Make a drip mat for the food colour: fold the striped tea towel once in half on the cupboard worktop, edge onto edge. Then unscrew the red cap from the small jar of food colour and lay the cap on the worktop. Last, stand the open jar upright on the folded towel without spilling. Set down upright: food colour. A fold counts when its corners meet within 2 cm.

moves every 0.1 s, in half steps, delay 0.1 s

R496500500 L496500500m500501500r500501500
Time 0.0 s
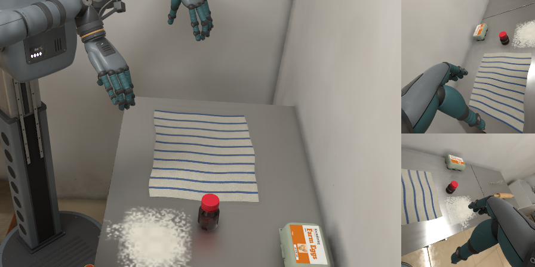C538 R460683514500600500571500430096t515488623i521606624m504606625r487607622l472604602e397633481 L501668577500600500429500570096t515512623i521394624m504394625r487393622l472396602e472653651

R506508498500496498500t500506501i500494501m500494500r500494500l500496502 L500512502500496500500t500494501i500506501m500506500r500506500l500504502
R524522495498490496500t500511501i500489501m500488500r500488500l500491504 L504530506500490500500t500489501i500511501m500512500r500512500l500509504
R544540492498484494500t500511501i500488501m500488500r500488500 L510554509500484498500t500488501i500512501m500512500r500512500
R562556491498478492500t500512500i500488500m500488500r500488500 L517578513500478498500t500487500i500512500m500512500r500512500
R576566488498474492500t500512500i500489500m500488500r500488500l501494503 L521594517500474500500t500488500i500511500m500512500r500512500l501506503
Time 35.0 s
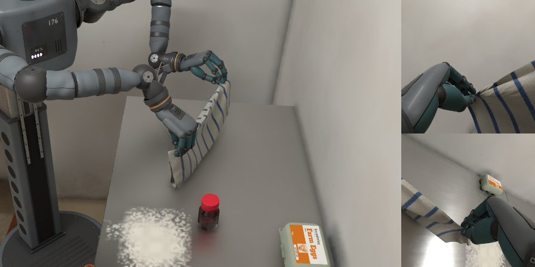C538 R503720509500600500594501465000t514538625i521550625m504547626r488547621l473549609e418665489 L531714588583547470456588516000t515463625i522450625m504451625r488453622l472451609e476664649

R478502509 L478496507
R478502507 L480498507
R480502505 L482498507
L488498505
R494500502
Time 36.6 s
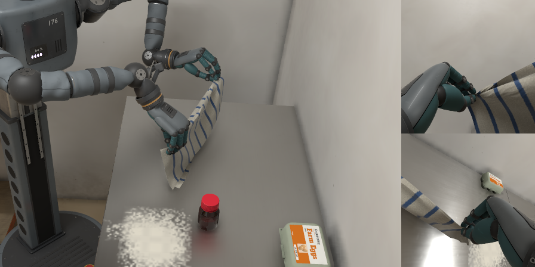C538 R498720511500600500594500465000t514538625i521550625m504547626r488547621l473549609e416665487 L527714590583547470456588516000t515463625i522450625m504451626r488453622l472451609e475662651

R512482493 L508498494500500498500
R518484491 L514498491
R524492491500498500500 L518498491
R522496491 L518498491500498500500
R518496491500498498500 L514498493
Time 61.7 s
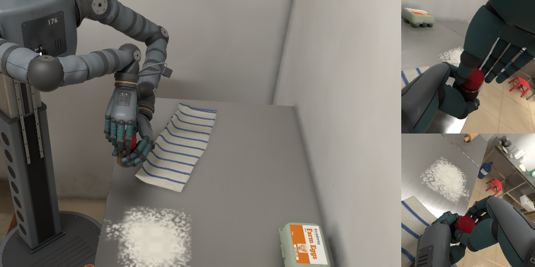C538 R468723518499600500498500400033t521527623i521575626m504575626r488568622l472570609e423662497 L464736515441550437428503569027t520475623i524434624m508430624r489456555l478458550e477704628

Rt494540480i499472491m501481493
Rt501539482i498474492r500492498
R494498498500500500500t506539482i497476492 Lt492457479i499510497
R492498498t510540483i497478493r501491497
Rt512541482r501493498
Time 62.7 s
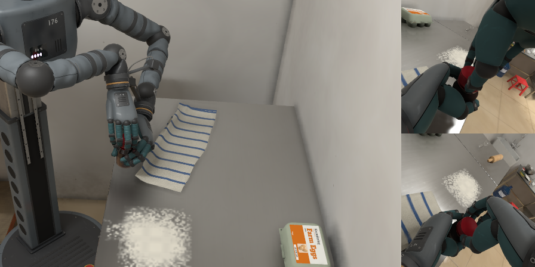C538 R468722518500600500538500407035t513525623i523573626m505576626r487565621l472570609e419662491 L464736515440550438429503571028t519476623i526435624m509431624r489456556l478458550e479703628

R490498498500404500500t501522494i498486497m500488497r500503501e435494439
R492498498500404500500t500521495i498486497m500489497r500501500
R492498498500404498500t501520495i498487497
R492500498500404498500i499487497
R492500496500404500500t501519495r500499500
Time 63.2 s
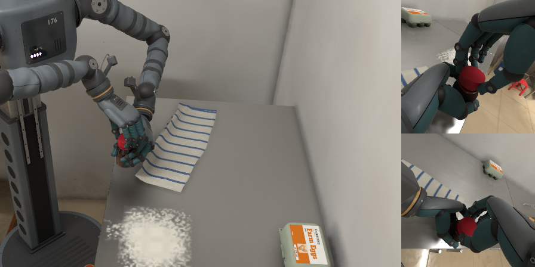C538 R466722519499600500596501472036t514525624i522574625m504577626r488567621l472570609e402659476 L463737515440550438429503571028t519476623i526435624m509431624r489456556l478458550e479703628

R492498496500412500500e453472480
R494498496500424498500e476474493
R496498496502448498500t500509498i499493499m500494499
R498498498502478498500t500500499i500500501m500499500r500501500
Rt500499500i500501500m500501500l500501500
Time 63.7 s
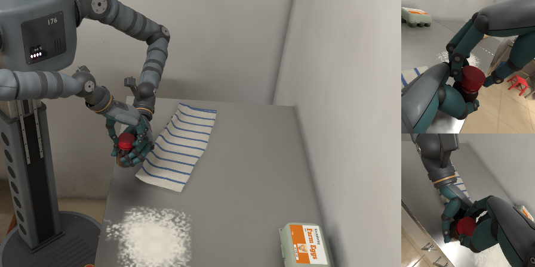C538 R465722518500600499593501538037t515524624i522575626m504577626r487567622l472570609e392654471 L463737515440550438429503571028t519476623i526435624m509431624r489456556l478458550e479703628

Rt500498500i500501500m500502500r500502500l500502500
Rt500498500i500501499m500502499r500503500l500503500
Rt500497500i500502499m500502499r500503500l500504500
Rt500492500i500505499m500506499r500511500l500510500
Rt500492501i499505500r500511500
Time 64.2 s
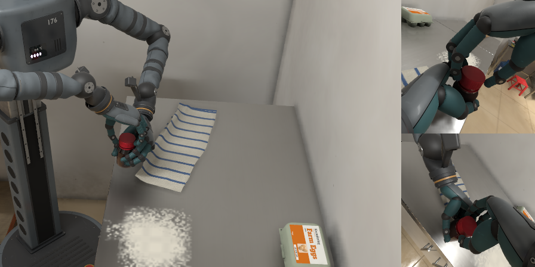C538 R465722518500600500593500538043t515521624i522579625m504580626r487571622l472574610e391654471 L464736515440550438429502570028t519476623i525435624m509431624r489456556l478458550e479702628

Ri499503500l500507500
Ri499499501m500504500
R496498500500512500500t501498500i500499500m500505500r500502500l501503500
R498494502500538500500m500505500
R498494504500562500500t500498500m500505500e516512505
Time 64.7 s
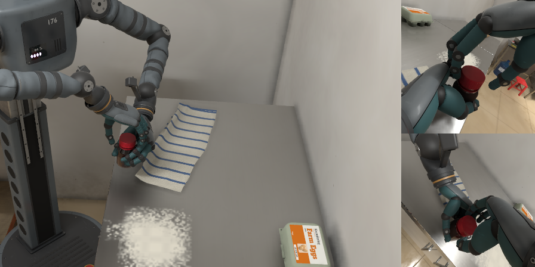C538 R465722518499600500595501531055t515513624i521581625m504585625r487581622l472584610e391654471 L464737515439549438429502571028t519476623i525435624m509431624r489456556l478458550e479702628

R500496504500584500500t500499500e535528512
R502498502500598500500m500499500
R504498502500604498500m500497500
R504500502500606500500m500495500
R502500502500606500500m500495500
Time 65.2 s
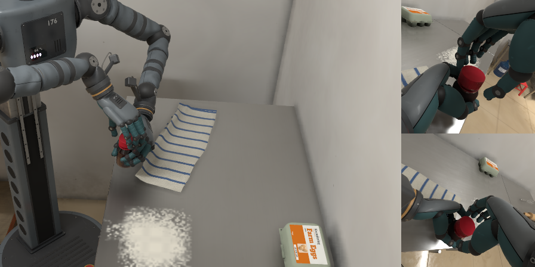C538 R467721518500600500586500449057t515512624i521581625m504586625r487582622l473585610e403658476 L464736515439550438429502571028t519476623i525435624m509431624r489456556l478458550e479703628

R502500500500606500500e573508566
R500500498500606500500e563524565
R500500496500606500500
R498502496500606502500
R498500496500604502500t500501500i500499500r500498500l500498500e537502560 Le502502498
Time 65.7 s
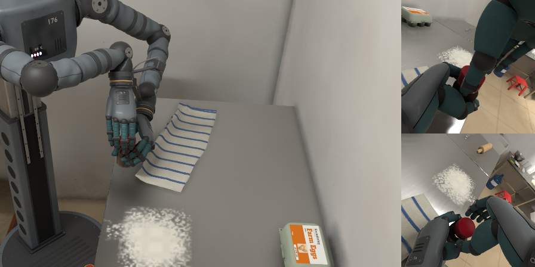C538 R468721518500600501504501400054t515512624i521581625m504582625r487582622l473585610e421663493 L464736515440550438429502571028t519476623i525435624m509431624r489456556l478458550e479702628

R496500496500604500500t500508500i500496500m500498500e533478556 Le502502496
R498498494498598498500t500502500i500499500m499500500r500499500e527482551
R498502496498584498500t500510499i500495500m500497500e518494541
R496506496500560500500t500502500i500497500m500496500r500496500l500498500
R496502496500528500500i500496500m500495500r500495500l500497500
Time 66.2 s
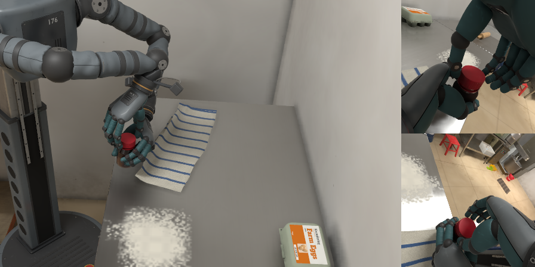C538 R468722517500600500425500434045t515519624i521578625m504580625r487580622l473582610e428662507 L464737515439550438429502571028t519476623i525435624m509431624r489456556l478458550e479703628

R496500498t500499500i500499500m500501500r500494500l500496500
R496500500500500498500t501509499i500496500m500499500r500498500l500497500
R496500500500490498500t501516497i500493499m500497499r500496500l500495500
R496500500500464500500t502522495i500489498m500494499
R496498502500438500500e491502478
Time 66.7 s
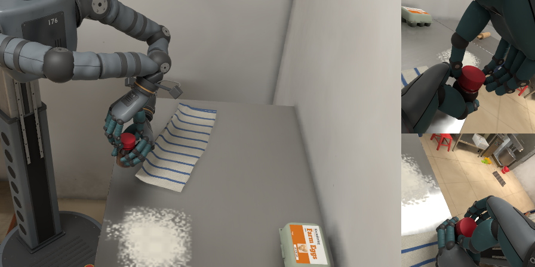C538 R468722517500600500424500434038t516522624i521574625m504576625r487574622l473576610e429662507 L464736515440550438429502571028t519476623i525435624m509431624r489456556l478458550e479703628

R494498504500414500500t500521495i499488498m500494499r500498500l500497500
R494498502500398500500i499487498r500498500e478500455
R494498502500394500500e469504445
R492500502500394502500e463508442
R492498502498392500500e455494438
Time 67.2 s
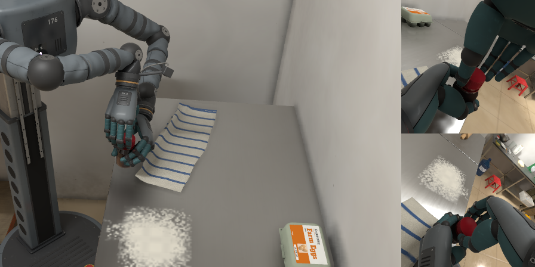C538 R468722518500600501500501400036t517524624i521574626m503576625r487570622l473573610e424661497 L463736515440550438429503571028t519476623i525435624m509431624r489456556l478458550e478703628

R492498502498392500500
R490498500498392500500
R490500500498392500500
R490498498498394500500
R490498498500396498500t498519495i499486497m501493498
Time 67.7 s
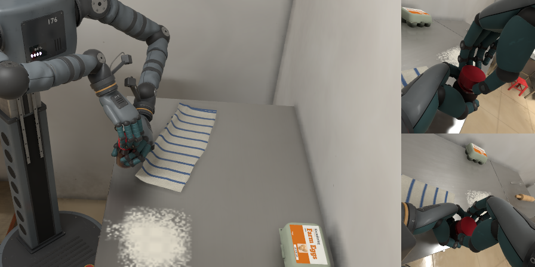C538 R467722519499600501584501446036t517525624i521575626m503576626r487570622l473573610e409657481 L464737515440550437429503571028t519476623i526435624m509431624r489456556l478458551e478703628

R492500498500400498500
R492500496500406498500e447480477
R492500496500418498500e463472488
R494498496500432498500t501517495m501491497e484472499
R498494496500460498500r500496499
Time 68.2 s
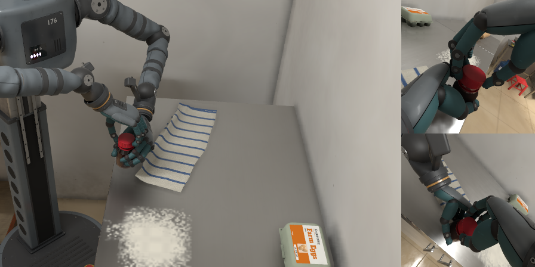C538 R465722518499600500596501527035t514526624i521574626m504578626r487570622l473573610e393652472 L463737515440550438429502571028t519476623i525435624m509431624r489456556l478458551e479703628

R498490496
R496488498
R496486498t501518495r501499500
hold
hold
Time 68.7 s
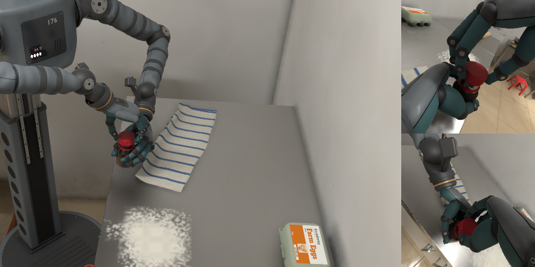C538 R465719518500600500592500538034t515526624i521572625m504577625r487569622l473573610e392649472 L463736515440550438429502571028t519476623i525435624m509431624r489456556l478458550e479703628

hold
R498482492498502500500
R501468484498506500500
R505472478500510498500t500519495m500490499r500495499l500499500
R505488474500514498500t498509498i500501500m500493499r501492498l500497500 L498498502
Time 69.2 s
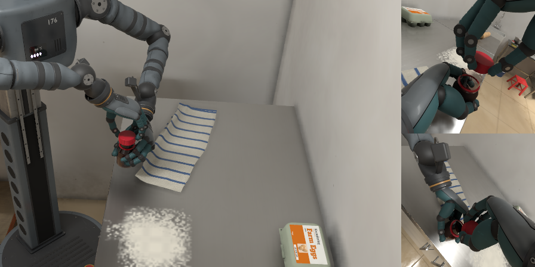C538 R466715516500600500593500535019t517533622i520562623m505572623r487573622l473573610e390647472 L464736515440550438429502571028t519476623i525435624m509431624r489456556l478458551e479702628

R507500470500516500500t500500501i500501501m500499501r500498499l500495500 L504500508
R507508470500514500500t501500501i500499501m500499501r500499500l500494500e500500500 L515500515
R505518474500512500500t500493504i501500502m499499502r500497501l500497500 L527500525
R501514486t499494503i501499501m499498501r500497501l500494500 L519498519
R498506498500502500500t499496503i500498501m500497501r500496500l500494500 L504498508
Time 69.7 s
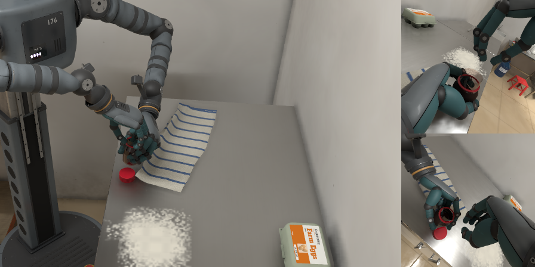C538 R468717508500600500597500524013t515537623i521563625m504567625r488565621l472567610e389647472 L468737519440550438429502570028t519476623i525435624m509431624r489456556l478458550e481698630

Rt500502501i500495500m500495500r500495500l500494500
Rt500504500i500495500m500495500r500495500l500494499 Lt503453477i495520492m496525490
R496500500t500505500i500495500m500495500r500495500l500494499
Rt500505500i500495500m500495500r500495500l500494500
Rt500504500i500495500m500495500r500495500l500496500
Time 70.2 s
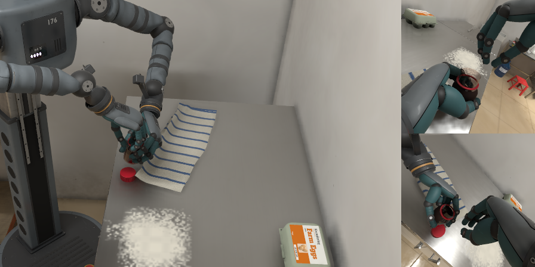C538 R468717508500600500597500523005t515538625i521557626m504560625r488558622l472556609e389647472 L469737519440550438429502571025t523474623i522435624m503432624r489456555l478458550e482697630

Rt500504500i500494500m500495500r500495500
Ri500496500m500495500r500496500
Rm500495500r500497500
R498498500500502500500i500498499m500496500r500499500 L498498502
R498498500500508500500t500494500i500507501m500505501r499507501l499507502 L504498508
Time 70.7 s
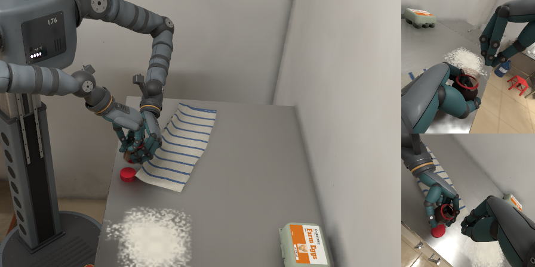C538 R468717508500600500597500523000t515541625i521552626m504553625r488551622l472553609e389648472 L469737519440549438429502571025t524474623i522435623m503433624r489456555l478458550e482697630

R496498502500518500500t500480501i501518502m500516501r499517501l498517502 L515500517
R496498502500528500500t500472499i500529500m500526500r500526500l499525501 L529500527
R496498502500538500500t500476499i500528499m500520499l502525499 L540500534
R496498504500550500500m500517499l503514499 L546500542
R494502506500560498500r500509499l502508498 L552500547
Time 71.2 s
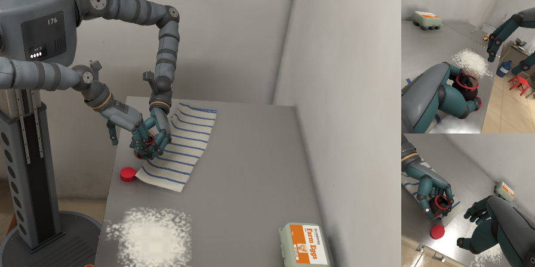C538 R468717509499600500600501498049t515514625i521578627m504577626r487577622l472582611e391646472 L477737525440550437429502570025t524474623i522435623m503433624r489456555l478458550e485688632

R496508508500566498500i500503499 L554500547
R496514510500568500500 L552502547
R497520512500568500500 L550502548
R499526512500570500500 L550502548
R499532512500570500500 L546502544
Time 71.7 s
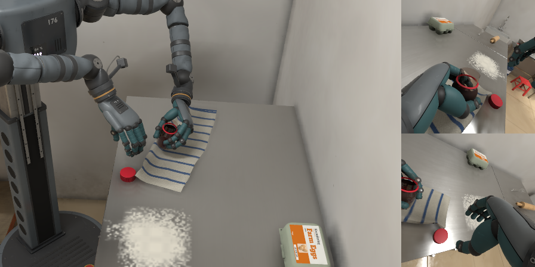C538 R468721511500600500580500440058t515511624i521583625m504584625r487584621l473586609e403648478 L492737539440549437429503570025t524474623i522435623m503433624r489456555l478458550e488675634

R497540514500568500500 L542502538
R497548512500566500500 L531500528
R498554510500562500500 L521498519
R498552508500552500500e534574534 L508498510e502498498
R496546508500542500500e519584525 Le502502496
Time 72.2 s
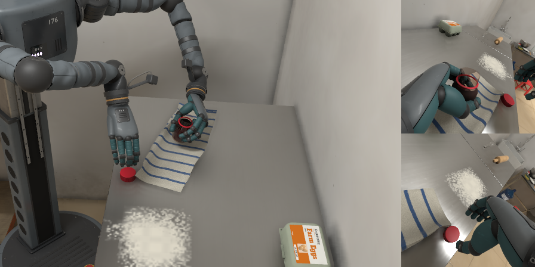C538 R469735515500600500526500404058t515511624i521583625m504584625r487584621l473586609e420664492 L502738547440549437429502570025t524474623i522435623m503433624r489456555l478458550e487673636

R496534504500530500500e511568521
R496522504498520498500e509540520
R496512502500510498500e504520510
hold
R498498498500500500500
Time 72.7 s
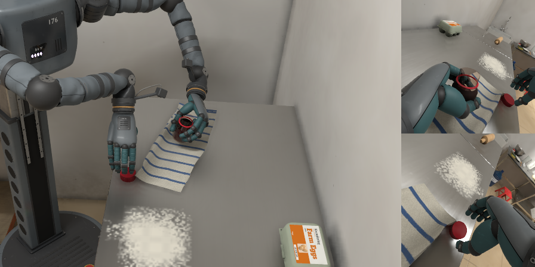C538 R469740516500600500509500400058t515511624i521583625m504584625r487584621l473586609e421674495 L502738547440549437429503570025t524474623i522435623m503433624r489456555l478458550e487673636

hold
hold
hold
R498500500 L498500500
hold
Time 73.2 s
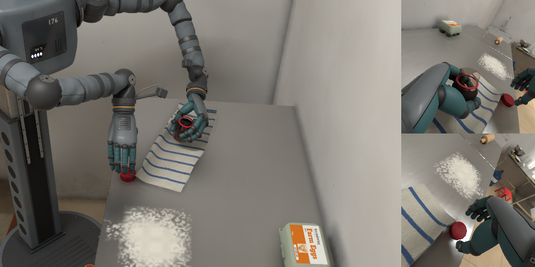C538 R469740516500600500509500400058t515511624i521583625m504584625r487584621l473586609e421674495 L502737547440549437429503570025t524474623i522435623m503433624r489456555l478458550e487674636

hold
hold
R498512500t500501500i500498500m500498500r500498500l500498500e498520504 L498500498498502496500
R498526500e496536506 L498502498496504492500
R496534500e492546506 L500504498494504492500
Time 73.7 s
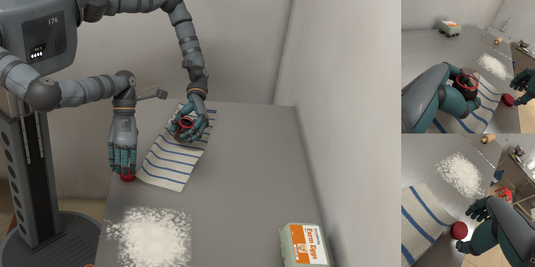C538 R469742516500600500510500400057t515511624i521583625m504583625r487583621l473585609e421675495 L502738547440550437430505571025t524474623i522435623m503433624r489456555l478458550e487674636

R496534500e492544508 L500504498492504492500
R496532500e494538510 L500502500492504492500
R496524500t500502500i500497500m500497500r500497500l500496500e496526508 L498502500492506492500
R496514502t500505500i500495500m500495500r500495500l500494500 L498502498492506492500
Ri500495500m500495500r500495500 L500502498492504490500
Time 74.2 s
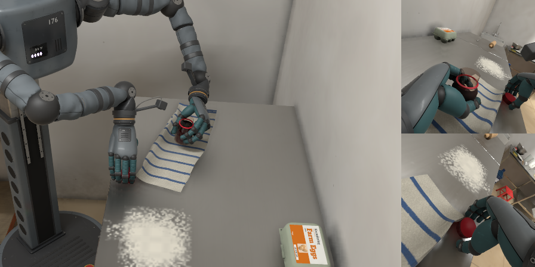C538 R469751516500600500510500400051t515513624i521579625m504579625r487580621l473581609e419686497 L503739546441549436434516574025t524474623i522435623m503433624r489456555l478458550e488677633

Rt500504500i500495500m500495500r500495500l500494500 L500502498492504490500
R496494498t500504500i500495500m500495500r500495500l500494500e496508500 L500502498492504492500
R494486494500498500500t500504500i500495500m500495500r500495500l500494500 L500504500494504492500
R489482489500496500500t500504500i500495500m500495500r500495500l500495500 L500502500494504492500
R489482483500488500500t500499500i500495500m500499500r500495500l500495500 L498500498
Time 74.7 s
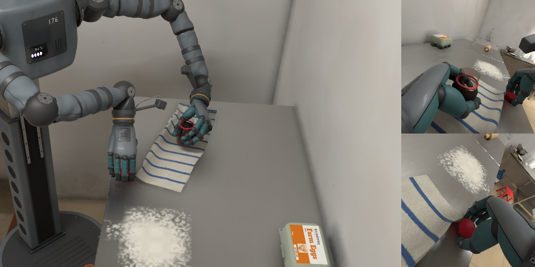C538 R468749515500600500511500401040t515518625i521573625m504573626r487573621l473573609e418687496 L504740546442549435438525574025t524474623i522435623m503433624r489456555l478458550e489679631

R491484476500478500500t500504499i500499499m500499499r500495500l500497500
R491486472500470500500t501514498i500496499m500497499
R492488468500464500500t502523495i499492498m500495498
R500492466500458500500t501517497i499492499
R506498468500454500500i499490498m501493498r500499500l500499500
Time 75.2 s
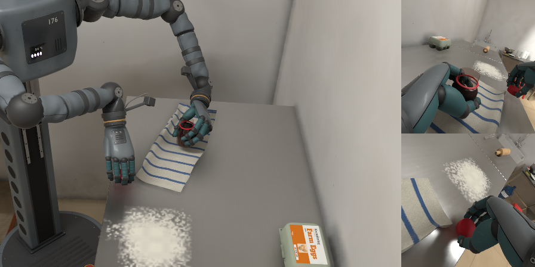C538 R467745508500600500536500407037t515521624i521572625m503573625r487567621l472569609e412681487 L504740546442549435439527574025t524474623i522435623m503433624r489456555l478458550e489680631

R513504473500456500500t501516497i500488498m501491498
R515506477500462498500t501519495i500487497r500499500
R513510481500470498500t501522495
R509512486500476500500
R506518492500484500500m501491497
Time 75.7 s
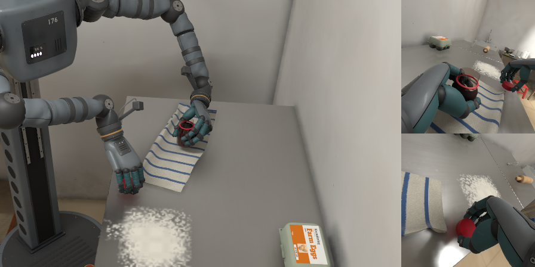C538 R471747501500600500567500425036t515521624i522571625m504573626r487566621l472568609e405677479 L504741546442549435439527574025t524474623i522435623m503433624r489456555l478458550e489680631

R502520496500490500500t501517496i499491498m500493498
R498514498t500506499i500497499m500498499
Rt500499500i500501500m500501500r500501500l500501500
Rt500499500m500502500r500502500l500502500
Rt500499500i500502500m500502500r500503500l500503500
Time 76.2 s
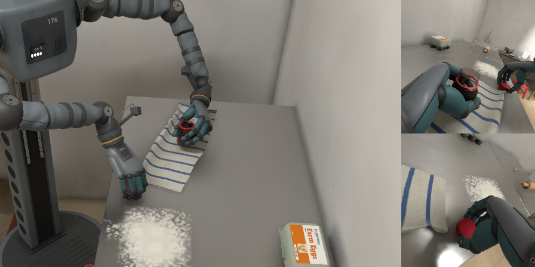C538 R472750500500600499571500430039t515519624i522572625m504574625r487566621l472568609e404677479 L504740546442549435439527574025t524474623i522435623m503433624r489456555l478458550e489680631

Rt500498500i500502500m500502500r500503500l500503500
Rt500495500i500506500m500505500r500507500l500507500
Rt500493500i500508500m500507500r500513500l500512500
Rt500495500m500505500
Ri499503500l500507500
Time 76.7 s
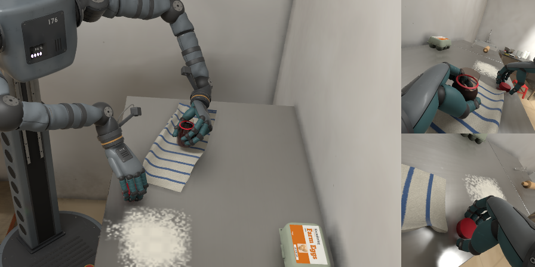C538 R472751500499600499571500430052t515513624i522580625m504580625r487578621l472579609e404678479 L504741546442549435439527574025t524474623i522435623m503433624r489456555l478458550e489680631

hold
hold
R498500500
hold
hold
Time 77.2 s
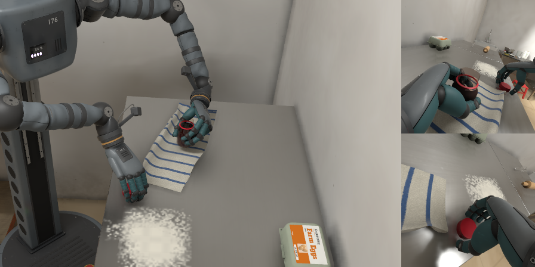C538 R472751500499600500571500430054t515512624i521581625m504581625r487582621l472584609e404678479 L504740546442549435439527574025t524474623i522435623m503433624r489456555l478458550e489680631

hold
R498474500t500495500i500505500m500505500r500505500l500505500 L498510500
R496448500t500492500i500508500m500508500r500508500l501505500 L498520500500502500500
R492424492t500493500 L496520500
R487412487l501502500 L496516500
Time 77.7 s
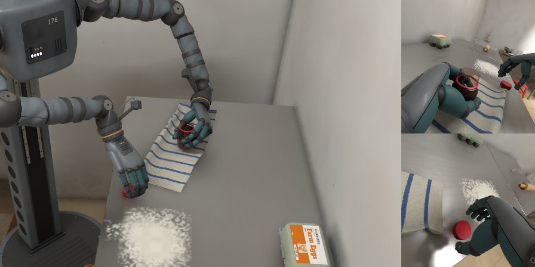C538 R472743500500600500571500430066t515506624i521587625m504587625r487587621l472589609e404675478 L504743546441549435439527575025t524474623i522435623m503433624r489456555l478458550e489681629

R483406479l500503499 L496514500
R479412477 L496512500t498465486i500515496m502518493
R481430479 Lt498487497i500505499m501506498
R487450485 Lt500501500i499500500m499500500r500500501
R494474492 Li499499500m499499500
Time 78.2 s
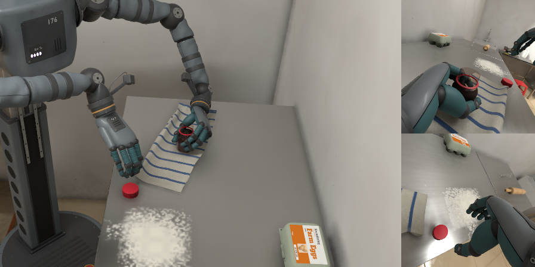C538 R468721495500600499571500430070t515504624i521589625m504589625r487589621l473590609e397661473 L504746546441549435440527575027t525475623i522434624m504432625r489456555l478458550e489684628

Lt499501500i499499500m499499500
Lt499501500i500499500m500498500
Lt497505500i500495500m500494500r500501501l500501501
Lt493513501i501486501m501488500r500501502l501503503
Lt490520500i502477500m502484500r500502504l501501504
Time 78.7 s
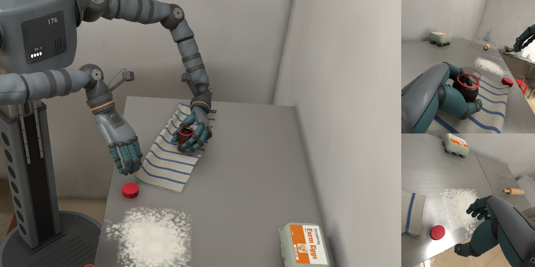C538 R468719494499600500571500430070t515504624i521589625m504589625r487589621l473590609e395659472 L504747546441549435440527575036t524479623i522429624m503427625r489457556l477459551e489684627

Lt493518501i502480501m503483500r500502507l501501506
Lt497511500i501490500r500501504
L498496500t499500500i500502500m501498500l501501504
L504488508t500502500i500499500m501496500r500500502
L511480515t499507500i500492500m500492500
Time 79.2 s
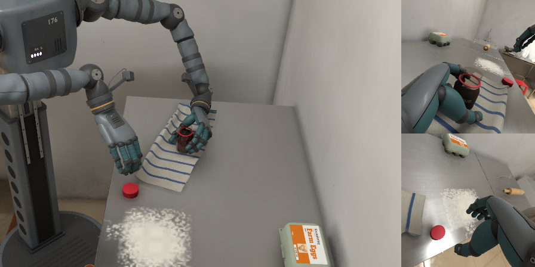C538 R468719494499600500571500430070t515504624i521589625m504589625r487589621l473590609e395659472 L505746546441549435439527575073t516497624i523410625m506410625r490459562l478461558e489684628

L519480525l500500501
L526480531m500495500r500500502
L532476538t500502500
L536468544
L536454542r500501501
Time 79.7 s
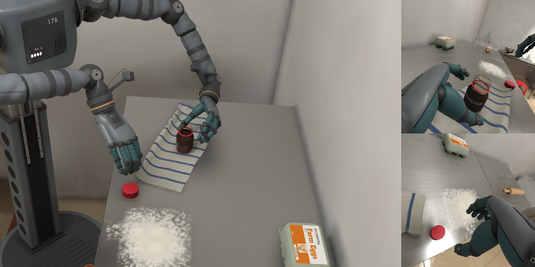C538 R468719494499600500571500430070t515504624i521589625m504589625r487589621l473590609e395659472 L512740555442549435439527575090t515506624i523401625m506401625r490459565l478461559e489681630

L532440540
L530430537
L526428531
L519438525
L513454517
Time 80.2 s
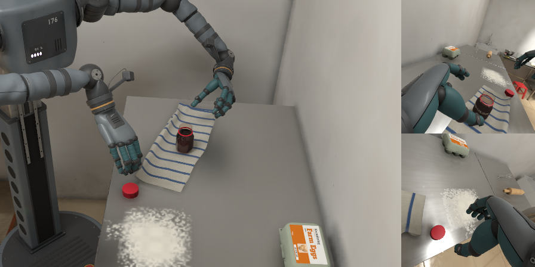C538 R468719494499600499571500430070t515504624i521589625m504589625r487589621l473590609e395659472 L521724565442549435439527575090t515506624i523401625m506401625r490460566l478461559e487673636

L506474510
hold
L496498498500500500500
hold
hold
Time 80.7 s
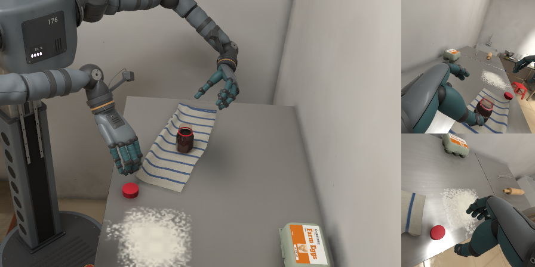C538 R468719494499600500571500430070t515504624i521589625m504589625r487589621l473590609e395659472 L523719566441549435439527575090t515506624i523401625m506401625r490460566l478461559e486671638

hold
hold
hold
hold
hold
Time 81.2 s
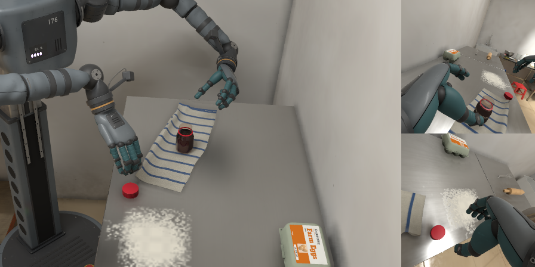C538 R468719494499600500571500430070t515504624i521589625m504589625r487589621l473590609e395659472 L523719566441549435439527575090t515506624i523401625m506401625r490460566l478461559e486671638

hold
hold
hold
hold
hold
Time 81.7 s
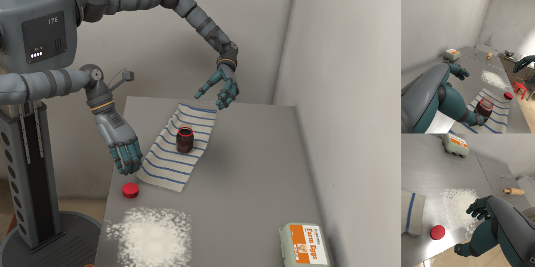C538 R468719494499600500571500430070t515504624i521589625m504589625r487589621l473590609e395659472 L523719566441549435439527575090t515506624i523401625m506401625r490460566l478461559e486671638

hold
hold
hold
hold
hold
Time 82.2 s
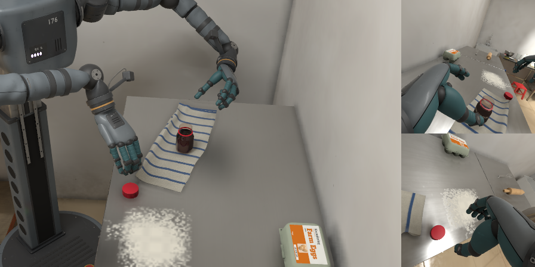C538 R468719494499600500571500430070t515504624i521589625m504589625r487589621l473590609e395659472 L523719566441549435439527575090t515506624i523401625m506401625r490460566l478461559e486671638

done
